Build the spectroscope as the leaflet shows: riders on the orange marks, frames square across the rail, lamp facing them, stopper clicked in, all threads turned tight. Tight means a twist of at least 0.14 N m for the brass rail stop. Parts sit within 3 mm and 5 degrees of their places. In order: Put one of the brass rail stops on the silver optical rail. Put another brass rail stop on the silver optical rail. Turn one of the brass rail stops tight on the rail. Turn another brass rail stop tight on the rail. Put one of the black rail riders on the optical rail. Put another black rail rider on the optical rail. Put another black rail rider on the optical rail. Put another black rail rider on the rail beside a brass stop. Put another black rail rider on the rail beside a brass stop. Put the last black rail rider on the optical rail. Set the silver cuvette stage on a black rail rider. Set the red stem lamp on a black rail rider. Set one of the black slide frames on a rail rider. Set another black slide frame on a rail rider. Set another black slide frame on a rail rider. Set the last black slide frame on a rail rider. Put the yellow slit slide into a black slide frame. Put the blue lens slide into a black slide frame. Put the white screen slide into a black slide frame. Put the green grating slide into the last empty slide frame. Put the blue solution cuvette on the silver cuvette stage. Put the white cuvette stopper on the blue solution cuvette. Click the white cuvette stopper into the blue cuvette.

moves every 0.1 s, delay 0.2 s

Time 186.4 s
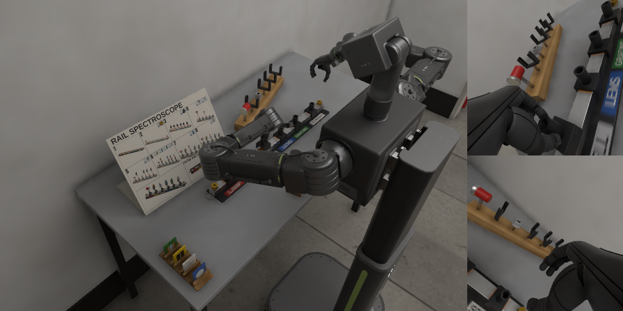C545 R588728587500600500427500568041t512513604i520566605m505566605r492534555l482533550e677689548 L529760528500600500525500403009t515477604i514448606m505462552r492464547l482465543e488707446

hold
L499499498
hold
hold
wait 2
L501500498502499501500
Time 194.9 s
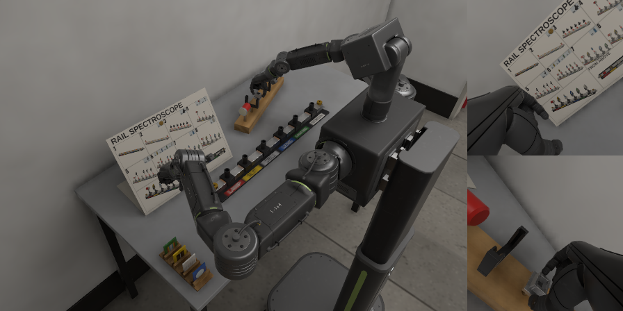C545 R527760601500600499410500543017t513519604i513560605m505536562r492534555l482533550e613686567 L456729443500600501573500432021t513484605i513437606m505463562r492466555l482467550e503683357

Rt500504500i500495500
Rt500504500i500495500
Rt500502500
R501500499t500505499i500494499
Rt501510497i502489496m500500498r500500498l500500498
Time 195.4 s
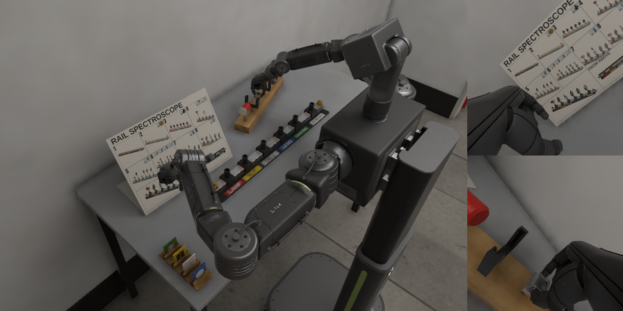C545 R527760601500600499410500543010t513523605i513555606m505536562r492534555l482533550e613686567 L456729443500600501573500432021t513484605i513437606m505463562r492466555l482467550e503683357

Rt501515495i502486495m500500497l501500498
R501498500r500500497
R501494500t501515495i502485495m500500497l501501498
R502484500t502515496r500500498
R502474499m500500497r500500498l500500498
R502465497
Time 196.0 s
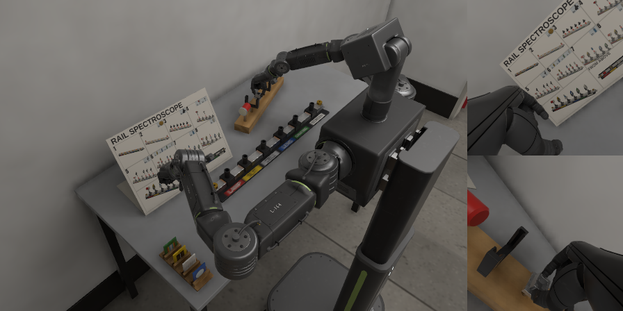C545 R527759602500600499410500543008t512524604i513554605m505536558r492534552l482533547e613686567 L456729443500600501573500432021t513484605i513437606m505463562r492466555l482467550e503683357

R501458494m500500497r500500498l500500498e507477500
R501453485500501500500
R502449476500503500500m500500498r500501498l500501498
R502448467500504500500
R502451461500505500500
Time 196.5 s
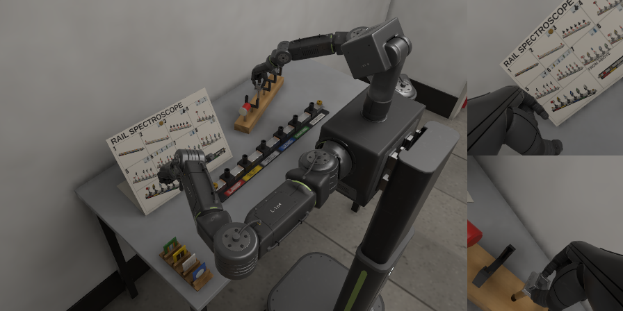C545 R527743599500600500410500543008t513524604i513554605m505536555r492534549l482534545e618676567 L456729443500600501573500432021t513484605i513437606m505463562r492466555l482467550e503683357

R502464453500506499500t501515496m500501499r500501499l500501499
R502479446500506499500
R502494439500507499500e498484496
R503504433500508500500e492487496
R503510429499508500500r500501499
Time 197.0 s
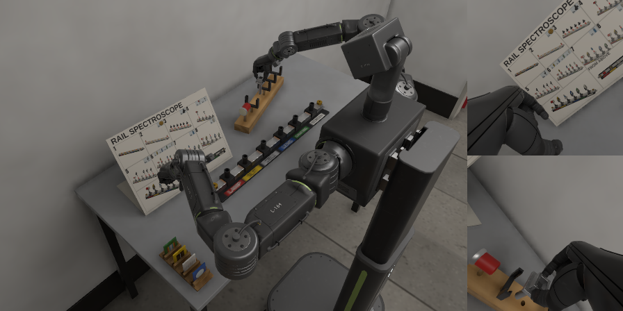C545 R528728581500600501414500551008t513524605i513554605m505537553r492535548l482535543e622666565 L456729443500600501573500432021t513484605i513437606m505463562r492466555l482467550e502683357

R503513426499509500500
R503513425499509500500
R503513425500509500500
R503513427500508500500e455498490
R502514432500507500500e449494484
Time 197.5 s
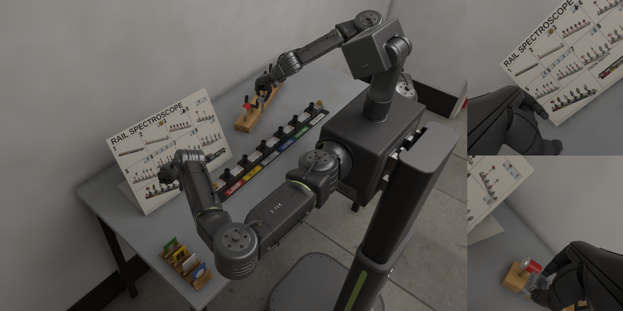C545 R529732551500600501421500561008t513524605i513554605m505537553r492536547l482535543e613664564 L456729443500600501573500432021t513484605i513437606m505463562r492466555l482467550e502683357

R502519448499506500500e455491483
R502522467e465499486
R502518484
hold
R502503499500500500500
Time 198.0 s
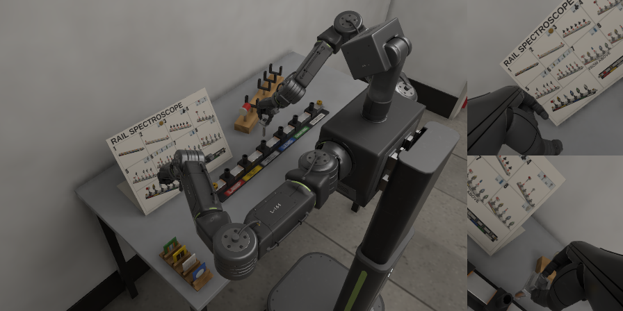C545 R529739528500600501427499568008t513524605i513554605m505537553r492536547l482535543e596662558 L456729443500600501573500432021t513484605i513437606m505463562r492466555l482467550e502683357

hold
hold
hold
hold
R501501501502498502500
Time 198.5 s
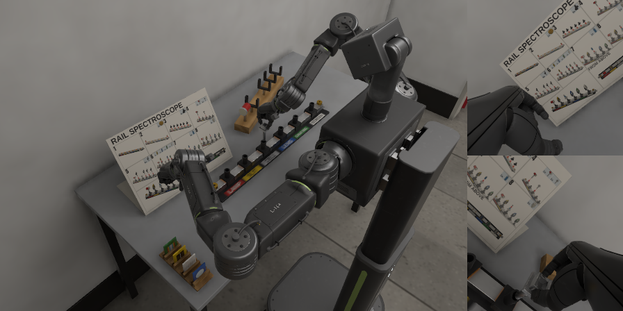C545 R529741527500600501427500569008t513524605i513554605m505537553r492536547l482535543e595663558 L456729443500600501573500432021t513484605i513437606m505463562r492466555l482467550e502683357

R501503501503498502500
R501505501
R501506500
R502507500
R502507500
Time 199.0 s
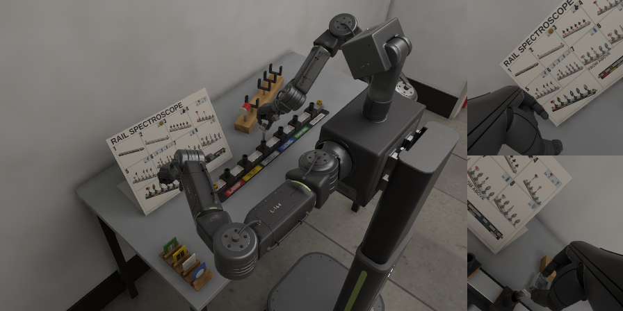C545 R529742527499600503426497567008t513524605i513554605m505537553r492536547l482535543e595664558 L456729443500600501573500432021t513484605i513437606m505463562r492466555l482467550e502683357

R502499500
R502499501
hold
hold
hold
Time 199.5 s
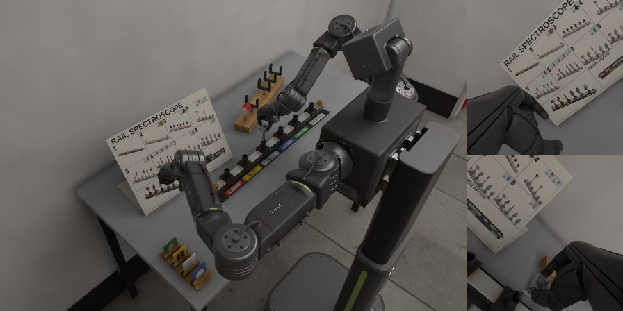C545 R529743527498600503426497567008t513524605i513553605m505537553r492536547l482535543e595664558 L456729443500600501573500432021t513484605i513437606m505463562r492466555l482467550e502683357

hold
R502496500
R502493500
hold
hold
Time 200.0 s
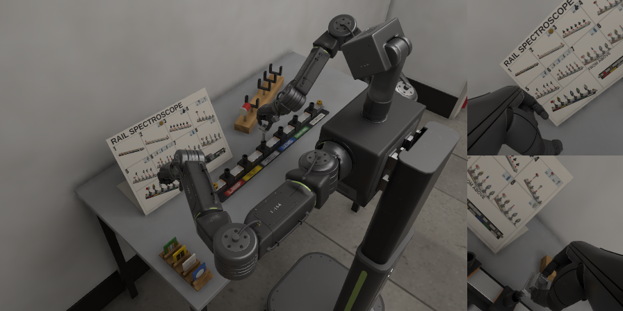C545 R529742527499600503426497567008t513524605i513554605m505537553r492536547l482535543e595664558 L456729443500600501573500432021t513484605i513437606m505463562r492466555l482467550e502683357

hold
R501499500
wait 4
R502500500498501500500
R502502500495502499500
R502504500
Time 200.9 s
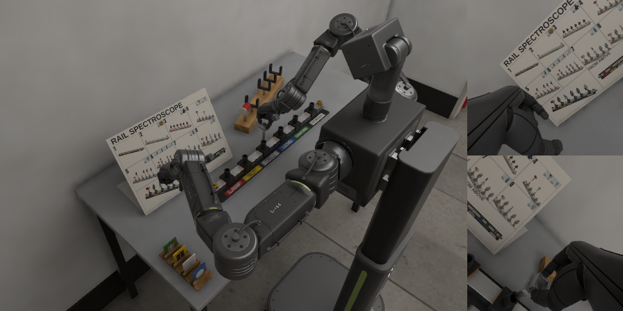C545 R529741527499600503426497567008t513524605i513554605m505537553r492536547l482535543e595663558 L456729443500600501573500432021t513484605i513437606m505463562r492466555l482467550e502683357

R501505500
R501506500499500500500
R501506500
R502506500
R502506500
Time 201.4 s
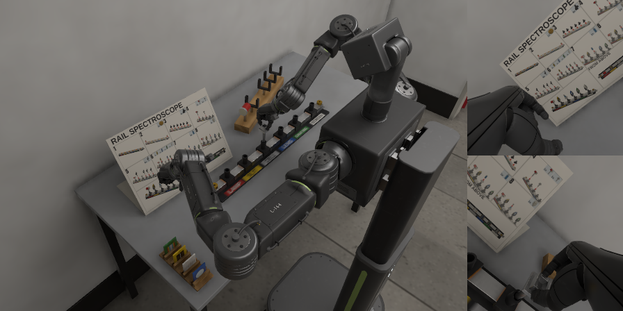C545 R529743527500600499427501568008t513524605i513554605m505537553r492536547l482535543e596665559 L456729443500600501573500432021t513484605i513437606m505463562r492466555l482467550e502683357

R502506500
R502506500t500515495m500501500
R501506500
R501506500
R501506500
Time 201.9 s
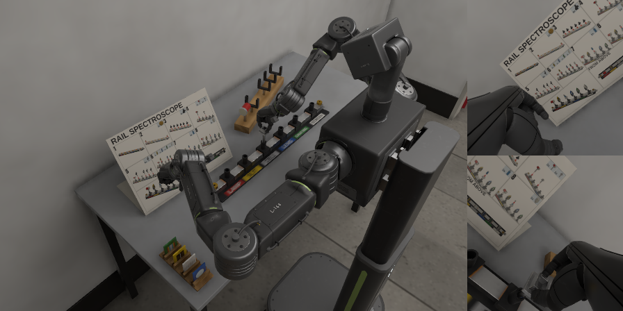C545 R529746527500600499427501568009t512524604i513554605m505538553r492536547l482535543e595668559 L456729443500600501573500432021t513484605i513437606m505463562r492466555l482467550e502683357

R502506500e497502499
R502506500
R502506500
R501506500
R501506500
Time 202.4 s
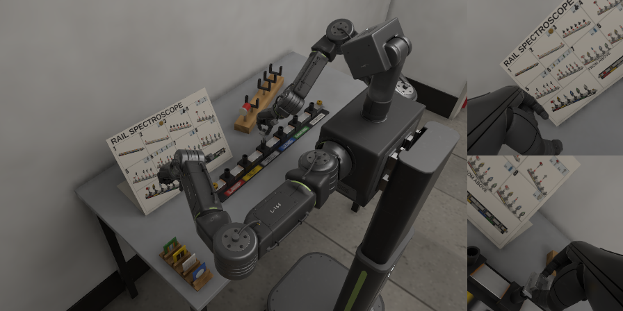C545 R529749527500600499427501568009t511524604i513554605m505538553r492536547l482535543e594669559 L456729443500600501573500432021t513484605i513437606m505463562r492466555l482467550e502683357

hold
R502502500
hold
hold
Rt503515495
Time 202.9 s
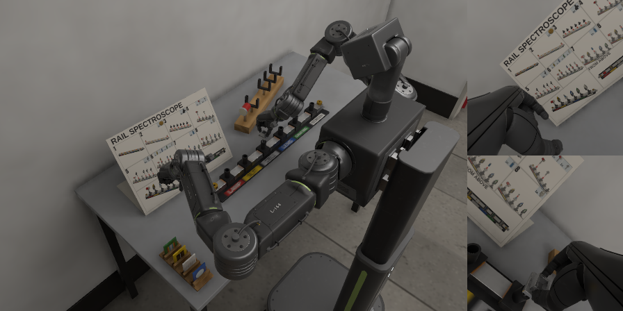C545 R529751527500600499427501568009t511524604i513554605m505538553r492536547l482535543e593670559 L456729443500600501573500432021t513484605i513437606m505463562r492466555l482467550e502683357

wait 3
R502500500
hold
hold
Rt500508498i501492498
Rt499500500i500499500
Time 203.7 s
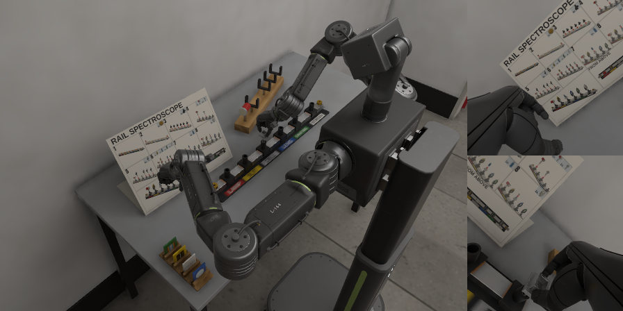C545 R529751527500600499427501568009t512524604i513554605m505538553r492536547l482535543e594670559 L456729443500600501573500432021t513484605i513437606m505463562r492466555l482467550e502683357

Rt500499500i500501500
R501499500t500499500i500502500
R501490500t500498500i500502500
R502480502t500497500i500502500
R509472508t501494500i500506500m500499503r500499503l500499502e518480503
R518470516m500500505l501498503e530479506
R531475528m500500505r500498506l501498505e547484511
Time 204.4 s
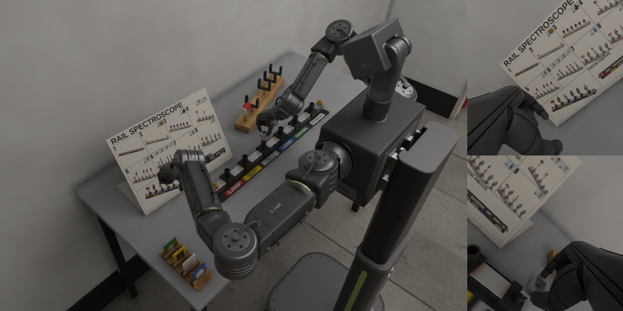C545 R529747527500600499427501568014t512521604i513557605m505538553r492536547l482535543e596667560 L456729443500600501573500432021t513484605i513437606m505463562r492466555l482467550e502683357

R541482539m500500505l500499502e563490514
R548487546t500499500m500499504r500500503l500500501e575499513
R550489548m500500502r500500502l500500501e582513510
R550489547m500500502l501499502e587524505
R550489547501500499500r500500502e587531498
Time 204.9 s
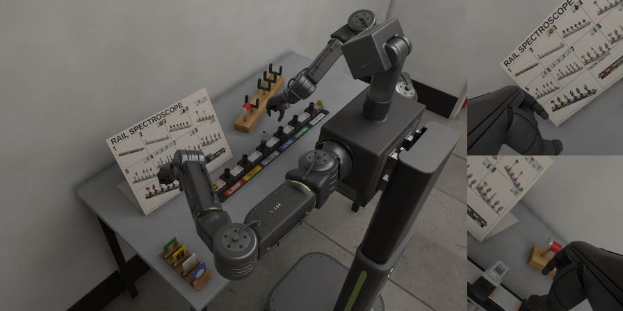C545 R544739542499600499427500568021t513516604i513562606m505537561r492534553l482533547e623664565 L456729443500600501573500432021t513484605i513437606m505463562r492466555l482467550e502683357

R550489548e583533489
R551489548l500500501
R551489548
R550489548501500500500
R550489548l500501501
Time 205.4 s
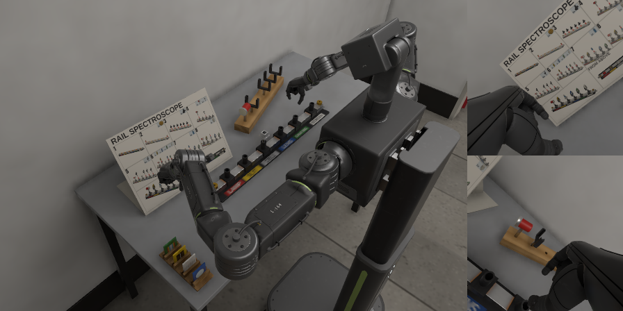C545 R564734562500600499427501568021t513516604i513563606m505537562r492534555l483532549e658677560 L456729443500600501573500432021t513484605i513437606m505463562r492466555l482467550e502684357

R549490547
R545491542
R538492536
R525494523
R513497511501500499500
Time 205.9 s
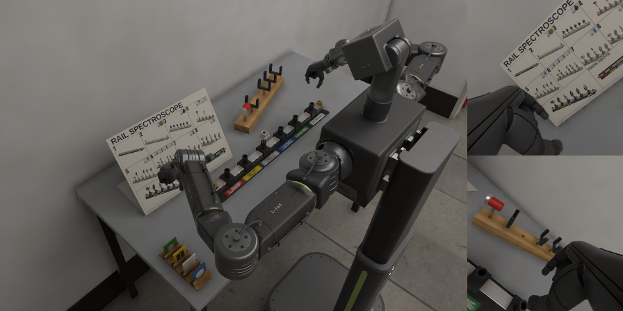C545 R584730582499600499427500568021t513516604i513563606m505537562r492534555l482533550e677688549 L456729443500600501573500432021t513484605i513437606m505463562r492466555l482467550e502684357

R504498503
hold
hold
hold
hold
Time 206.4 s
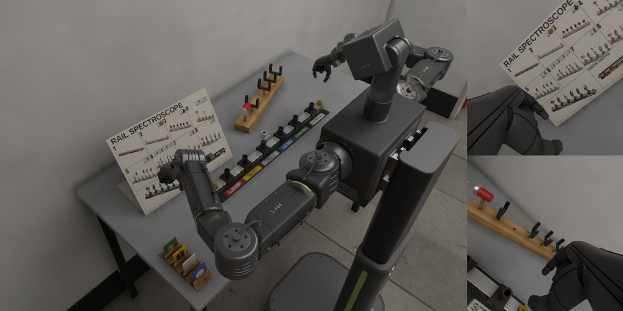C545 R589729586500600500427500568021t513516604i513563606m505537562r492534555l482533550e678689548 L456729443500600501573500432021t513484605i513437606m505463562r492466555l482467550e502684357

hold
R500499498
hold
hold
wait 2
B500500503
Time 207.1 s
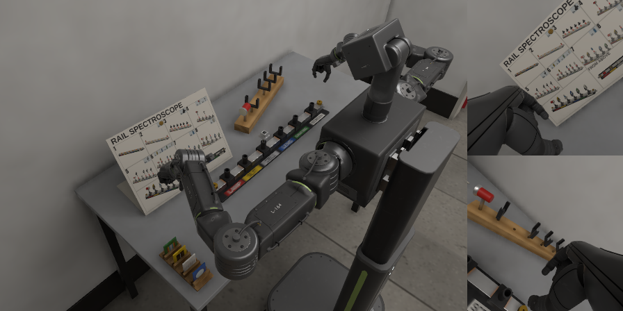C545 R589729586500600500427500568021t513516604i513563606m505537562r492534555l482533550e678689548 L456729443500600501573500432021t513484605i513437606m505463562r492466555l482467550e502684357

B502500513
B504499528
R499500500 B506498543
R499500500 B508498555
B510498565
B510498571
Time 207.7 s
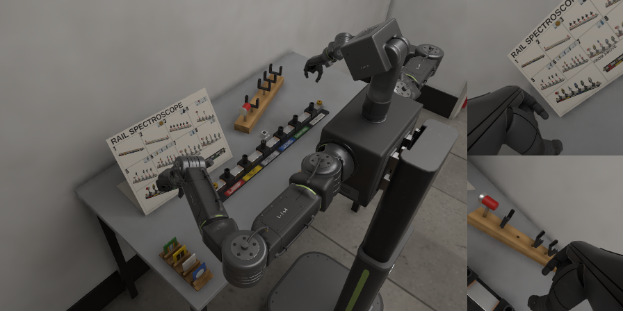C545 R571729586500600500419500559021t513516604i513563606m505537562r492534555l482533550e664688558 L456729428500600500581500441021t513484605i513437606m505463562r492466555l482467550e511684348

B510498575
B511498575
B511498572
B509498566
B508499557
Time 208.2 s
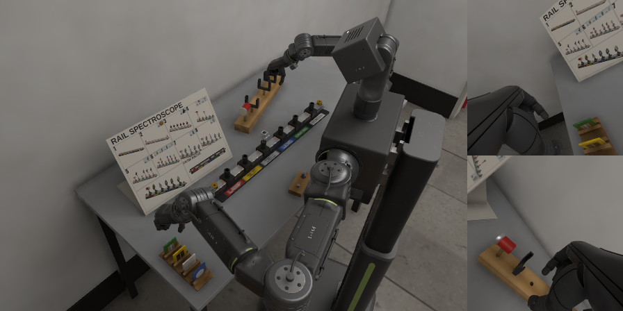C545 R534728578500600500408500538021t513516604i513563606m505537562r492534555l482533550e627688574 L459729398500600501592500462021t513484605i513437606m505463562r492466555l482467550e535684332

B506499545
B504499530
B502499515
hold
hold
